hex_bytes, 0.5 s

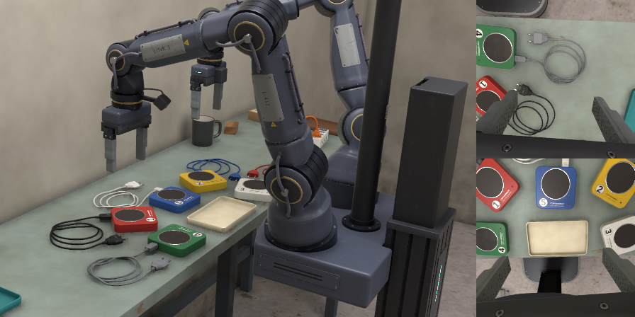R -48 529 1893, -1 100 -2, 42 2 91, 110. L -205 553 1542, 0 100 0, -51 1 -86, 89. Camera 813, 2 33 94, 100 -6 0

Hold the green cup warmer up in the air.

730469AE898F8EF1BC0007E967197C8637EDE6FAFF
